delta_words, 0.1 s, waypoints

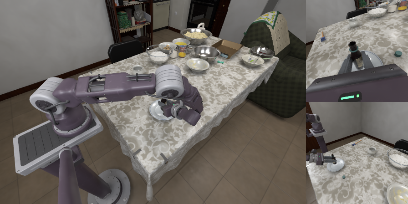R 59 548 515, -38 48 79, 90 0 44, 32. Camera 1387, 0 73 69, 100 0 0

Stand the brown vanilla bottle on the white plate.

R down 7 away 2 tipaway 0 close 5
